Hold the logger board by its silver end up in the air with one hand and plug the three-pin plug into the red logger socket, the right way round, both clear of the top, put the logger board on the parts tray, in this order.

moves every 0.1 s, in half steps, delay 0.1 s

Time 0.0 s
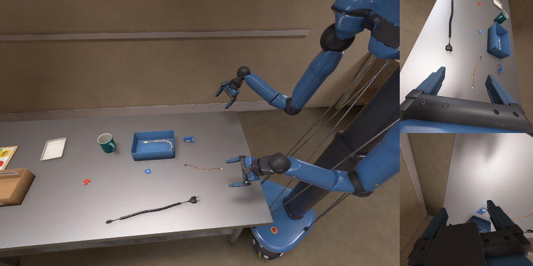C548 R533692493455589503555530422094e624665452 L532690363431569521491463592094e650665339

hold
B499498502
B497494507
B495489515
B493483522
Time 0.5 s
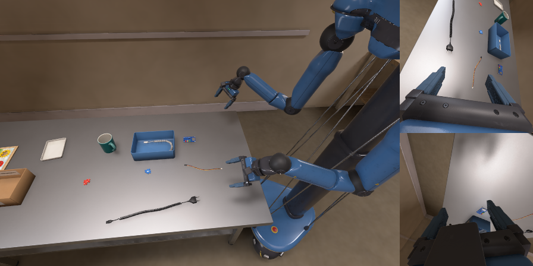C548 R532691492455589502557530424094e624665454 L533690362431569520488462592094e652665341

B490477528
B488473535
B487469541
B485464546
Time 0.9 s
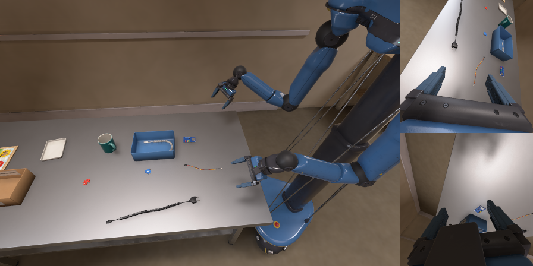C548 R526691491455589497565530430094e622665462 L541690362429569512479463590094e662665353

B484461549
B483459553
B483457555
B482455557
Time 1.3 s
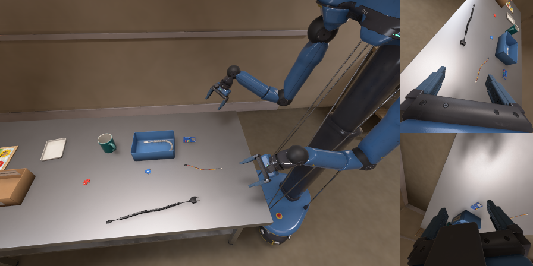C548 R518691488456589490575530441094e617665475 L554690363428569500465463586094e674665373

B482454558
B482455557
B482457555
B483459553
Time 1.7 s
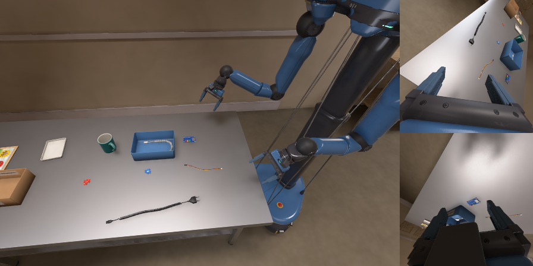C548 R509692483459589482584530455094e609665487 L566690366429569488450463578094e683665397

B484461550
B485464546
B487469540
B489473535
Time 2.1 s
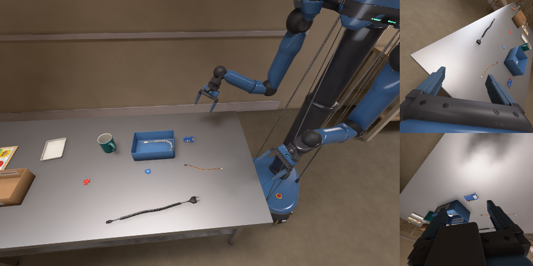C548 R503692478462589476590530468094e601665496 L576690370431569478440463570094e687665418

B490478529
B492483522
B495489514
B498495507
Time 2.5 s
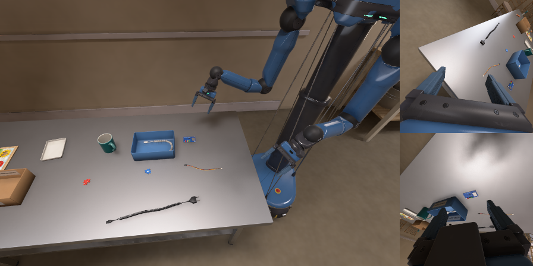C548 R500692475464589474592530474094e596665500 L580690373433569473435463566094e688665428

hold
hold
hold
hold
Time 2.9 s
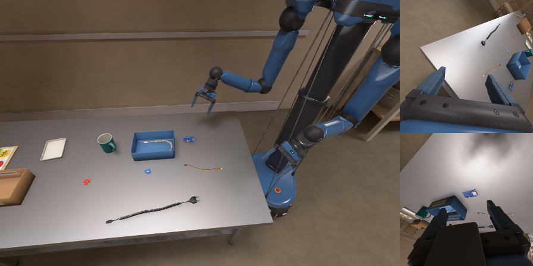C548 R500691474464589474592530475094e596665500 L581690372433569473435463566094e688665428

hold
R510504480514464508460 L509496496501496498460
R520506456530428516460 L519494488503492499460
R524508447535416519460 L525494483503490499460
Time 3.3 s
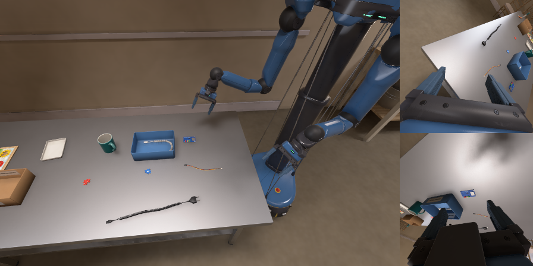C548 R502692470465590474593537504094e597665499 L583689371434570471432462564090e688665429

R524508447533416518500 L525494483504488498460
R523508448533416518500 L524494484504488498460
R522508450532414517460 L523492486503490499463
R522508450530414516462 L523492486503490499500
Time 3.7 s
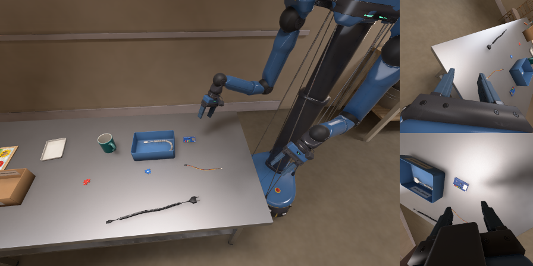C548 R507694458468592476563539567054e598665498 L588688367438571468427462557043e690664430

R522508450530414516500 L523494486503490499500
R522508450530414516500 L523494486503490499500
R523506448529414518500 L524494484503488499500
R523506448527414517500 L524494484503488499500
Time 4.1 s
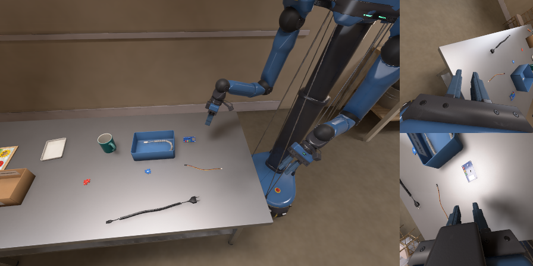C548 R512696448471593477510527596030e597664497 L593687365440572465423461551024e690664431

R521508447527414514500 L524492484503490499500
R521508447527412514500 L523492486504490498500
R522508450525412516500 L523494486504490498500
R522508450525412516500 L523494486501488498500
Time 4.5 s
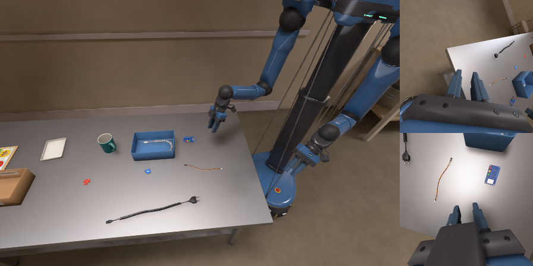C548 R517698435475594479438501579030e594664493 L599685361444574462418460542024e691664432

R523508448525412513500 L523494486501488498500
R525508449523412512500 L524494484503490499500
R523510451523412512500 L524494484503490499500
R522516450522412509500 L523494486503488499500
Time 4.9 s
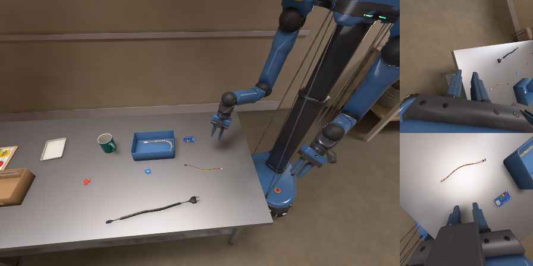C548 R523700424479596481404483521030e592663488 L604684358448575459415460535024e691664433

R521520452522414507500 L523492486502488501500
R520526453521416504500 L524494484500490500500
R520530453521418501500 L525494487501490498500
R520530453520420498500 L523492486503488499500
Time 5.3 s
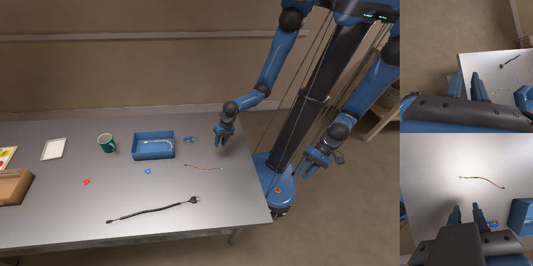C548 R527706413487598486412482456030e587661480 L609683355452575455412460527024e692664434

R521532454519420496500 L524492484503488499500
R521534454518418494500 L524494484501490498500
R520532456515418495500 L524494484500490500500
R519532455512418491500 L523494486502488501500
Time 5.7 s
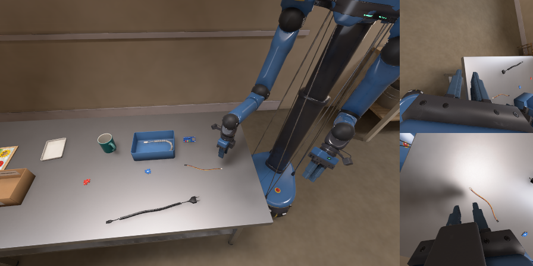C548 R532714403496600495455494411030e582656470 L615681351456576452410460519024e691664435

R518530459511422490500 L522494488502490501500
R511516474506452494500 L512496491500494500500
hold
hold
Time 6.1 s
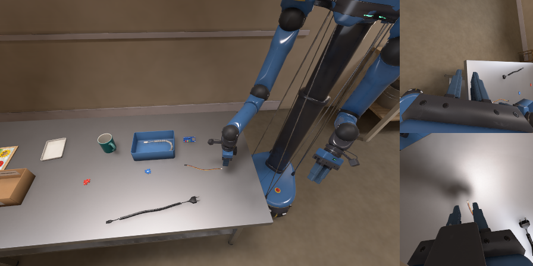C548 R534718397502600500490501400030e579652463 L618680349458576451410459514024e691664436

hold
hold
R500524500500500500490
R500550500500502500500
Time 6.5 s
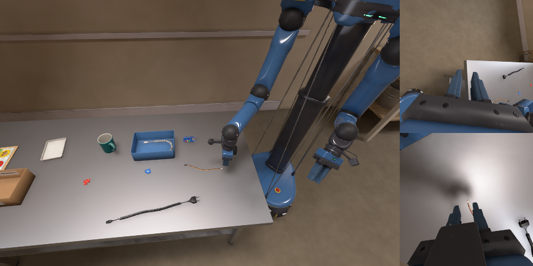C548 R534720397502600500490500400030e579652462 L618680350458576451410459514024e691664435

R500554500
R498546499
R500538500500502500500
R502530501
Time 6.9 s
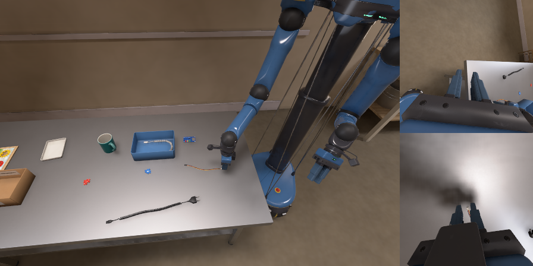C548 R534731397502600500489501401020e577650460 L617680350458576451410459514024e691664435

R500516500
hold
hold
hold
hold
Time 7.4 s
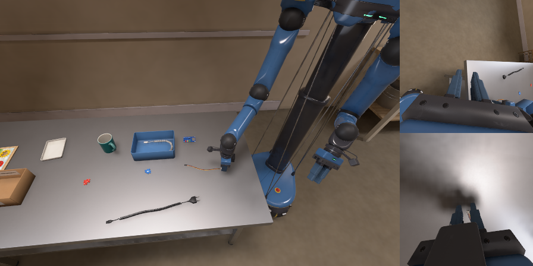C548 R534733397502600500488500401020e577649459 L618680350458576451410459514024e691664435

R500504500
R501508498
R501510498
R501510498
R501508498
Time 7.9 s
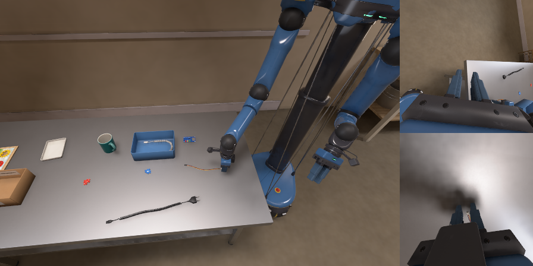C548 R534735397502600500488500401020e576649458 L618680350458576451410459514024e691664435

R501506498
R500500500
hold
hold
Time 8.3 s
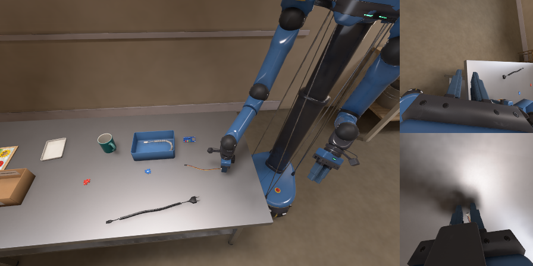C548 R535735397502600500488500401020e576648458 L618680350458576451410459514024e691664435

hold
hold
hold
hold
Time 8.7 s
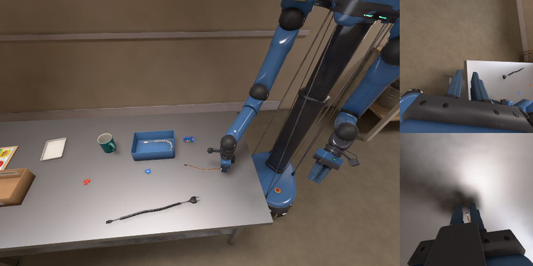C548 R534735397502600500488500401020e576648458 L618680350458576451410459514024e691664435

R498498499
R498498499499500502480
hold
hold
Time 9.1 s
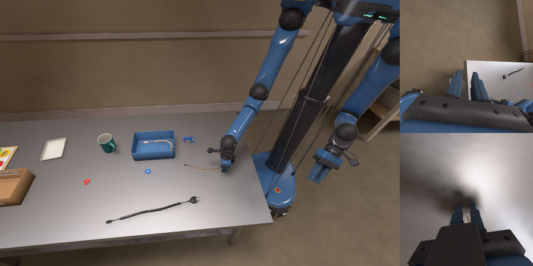C548 R534735396501600500488500401020e576649458 L617681350458576451410459514024e691664435

hold
hold
hold
hold
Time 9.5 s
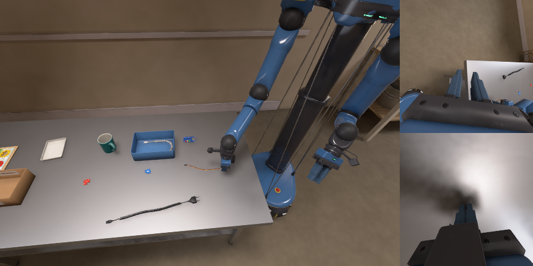C548 R534735396501600500488500401005e576649458 L618680350458576451410459514024e691664435

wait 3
R501474503 L477494526502512504500
R501448503 L454488551503524507500
R502440501498506499500 L446484563502528508500
R506440499495512497500 L446484563504528509500
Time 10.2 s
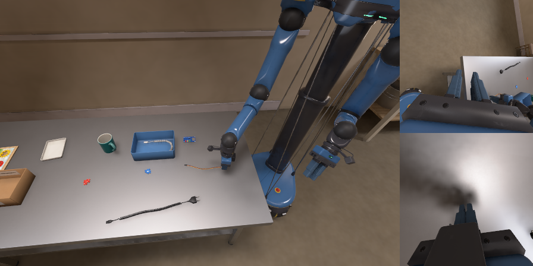C548 R534728397501600499488499401005e578651462 L611679357450575457413456524024e693664435

R508442498492522495500 L447486562504526509500
R512444496489536491500 L447486562503526511500
R516444493484548488500 L447486562503528511500
R519444493480556483500 L446486560503528511500
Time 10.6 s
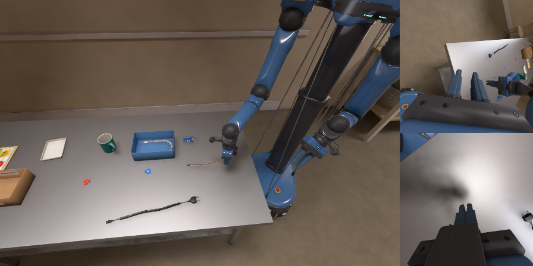C548 R536715396505599491466493406005e581655467 L599676370437572470423450539024e694664434

R521444492479562480500 L446484560501528513500
R521446492480562478500 L447484562501526513500
R521446492481560474500 L447486562500526514500
R521444492483560471500 L447486559500526514500
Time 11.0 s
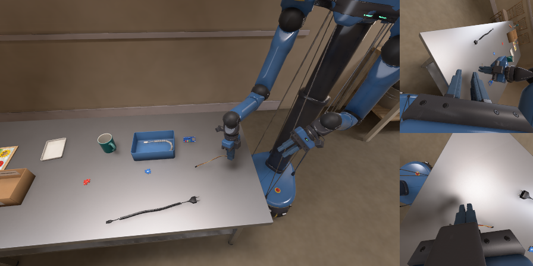C548 R541702394511595472427489433005e584658474 L587673384427566484437443553024e693664431

R522444490482560468500 L448488553500524512500
R522446490483558466500 L452492548500520512500
R520446491486556463500 L455498538501516510500
R521446492485554460500 L457502527500512507500
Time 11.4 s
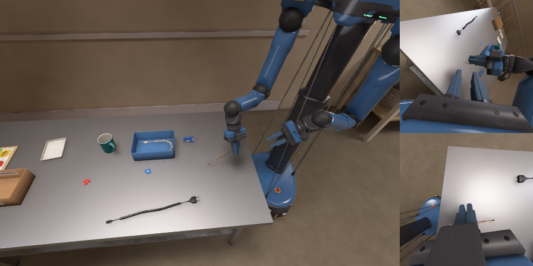C548 R546690393517587454404505473005e586660479 L576671395419559497452438563024e690665428

R521448492488550459500 L461506518500508504500
R520452494489544460500 L463512510501504503500
R520458494490536468500 L466516502501502503500
R519464496491526476500 L468518499
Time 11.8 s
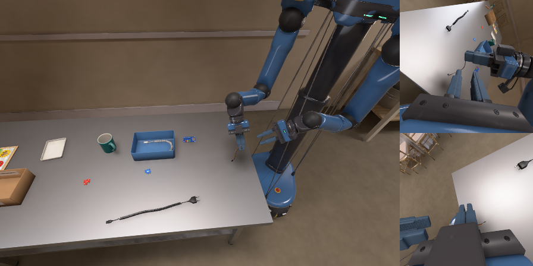C548 R550680391522578441405530504005e588661482 L568672398418557501457437565024e686665426

R518474497495514485500 L469518497
R517482499500506493500 L471516498
R513492499 L482512498
hold
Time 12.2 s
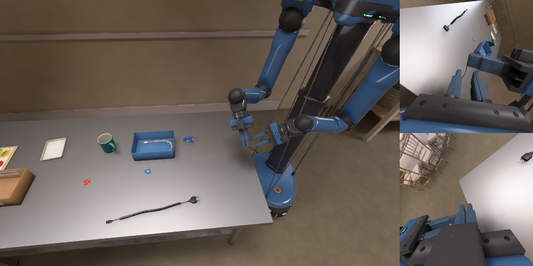C548 R554674391523573435410542515005e590662484 L560677398417556501458437565024e681665424

R500500500
L502498501
hold
hold
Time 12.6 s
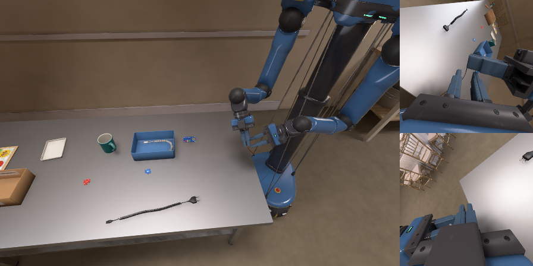C548 R555674390523573435410542515005e590662483 L560677398417556501458437565024e681665424

hold
hold
hold
hold
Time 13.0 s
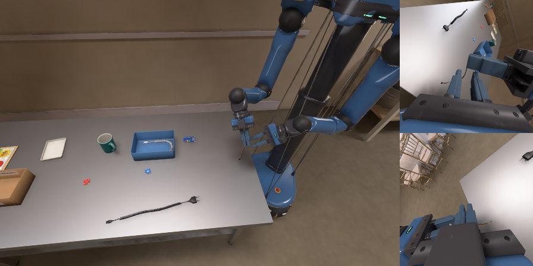C548 R554674390523573436410542515005e590662483 L560677398417556501458437565024e681665424

hold
hold
hold
hold
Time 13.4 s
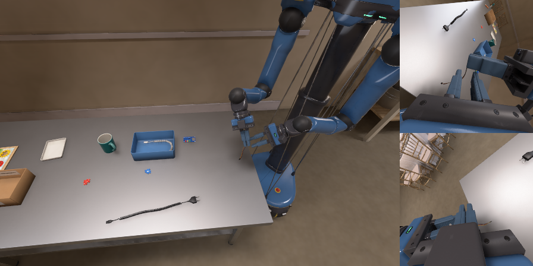C548 R554674390523573436410542515005e590662483 L560677398417556501458437565024e681665424

hold
hold
hold
hold
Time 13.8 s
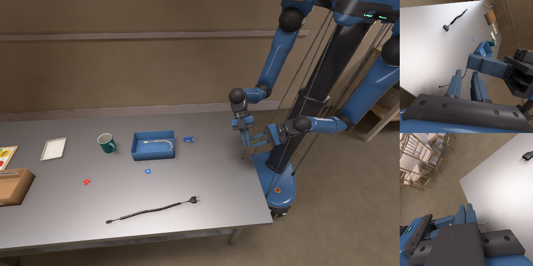C548 R554674390523573436410542515005e590662483 L560677398417556501458437565024e681665424

hold
hold
L491504499503500499500
L484508499507498497493
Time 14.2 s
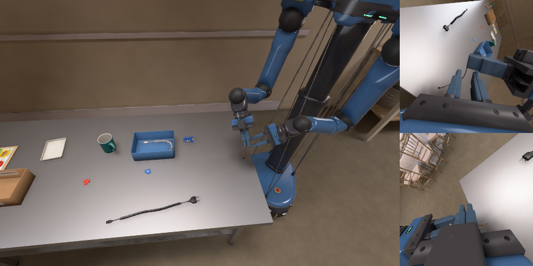C548 R554674390523573436410542515005e590662483 L560677398417556501458437565024e680665424

L484508499
L487506499
L491504499
L497502501
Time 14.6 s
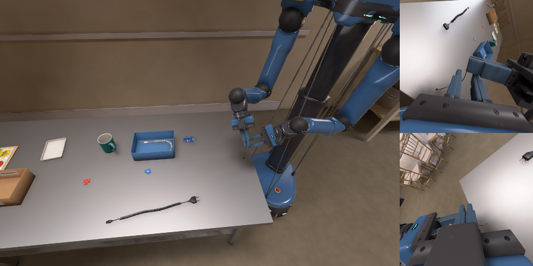C548 R554674390523573436410542515005e590662483 L556679397418557502457435563017e677665423

hold
L502500501500500500483
hold
hold
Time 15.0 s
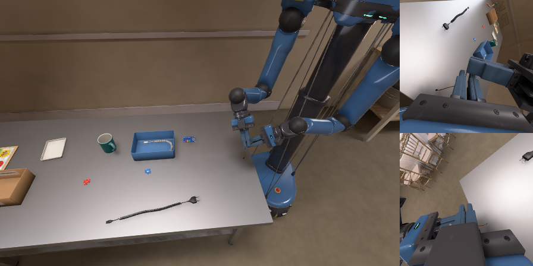C548 R554674391523573436410542515005e590662483 L556679397418557502457435563001e677665423

hold
hold
L500498500
hold
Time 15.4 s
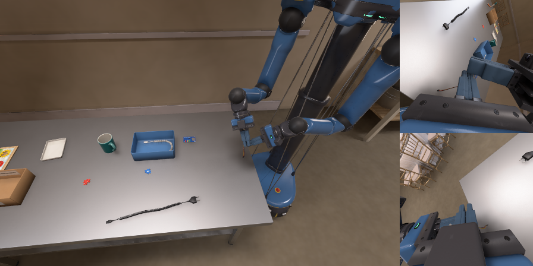C548 R554674391523573436410542515005e590662483 L556679397418557502457435563000e677665423

hold
hold
hold
hold
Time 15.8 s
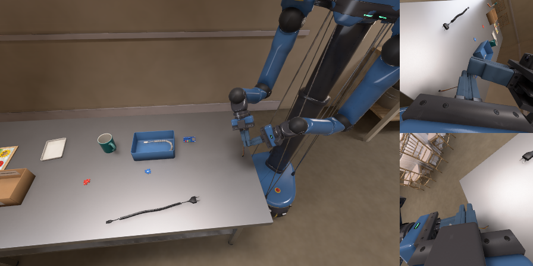C548 R554674391523573436410542515005e590662483 L556679397418557502457435563000e677665423

hold
hold
hold
hold
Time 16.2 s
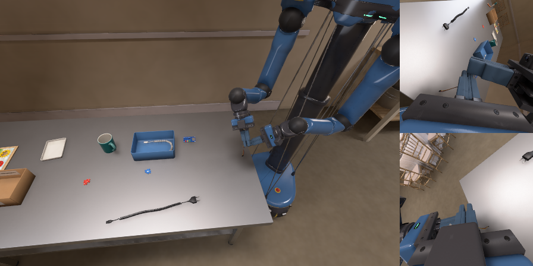C548 R554674391523573436410542515005e590662483 L556679397418557502457435563000e677665423

hold
hold
hold
hold
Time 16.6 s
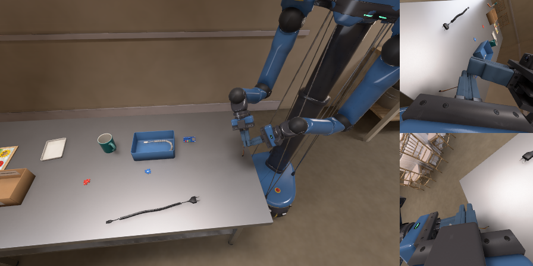C548 R554674391523573436410542515005e590662483 L556679397418557502457435563000e677665423

hold
hold
hold
hold
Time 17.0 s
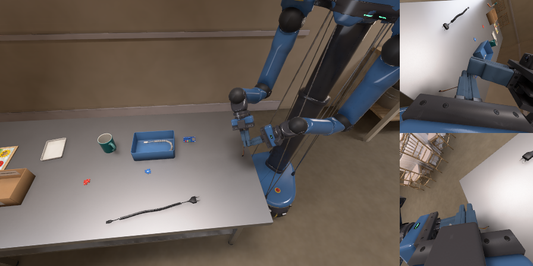C548 R554674391523573436410542515005e590662483 L556679397418557502457435563000e677665423

hold
hold
hold
hold
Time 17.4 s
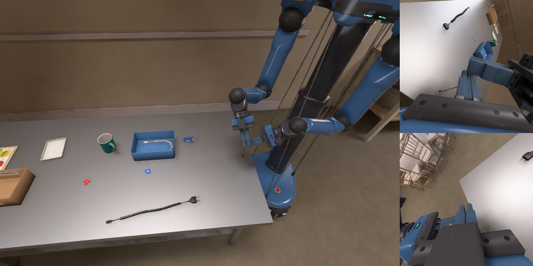C548 R554674391523573436410542515005e590662483 L556679397418557502457435563000e677665423

hold
hold
hold
hold
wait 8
